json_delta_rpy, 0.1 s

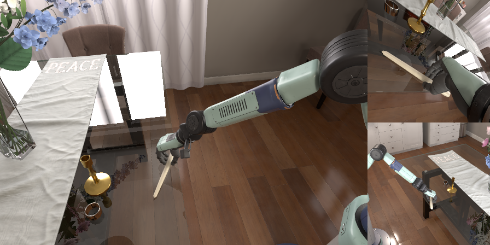R 675 168 18, 0 0 -100, 93 38 0, 15, tips 16 33 124, 21 62 126, 4 62 125, -12 64 122, -27 75 109. Camera 318 535 667, 45 -59 -67, -80 -60 -2

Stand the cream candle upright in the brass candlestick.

{"arm": {"position": {"x": 1.4, "y": 0.2, "z": 11.0}, "rotation": {"roll": 0.7, "pitch": 0.0, "yaw": 0.0}, "grip": 0.00}}
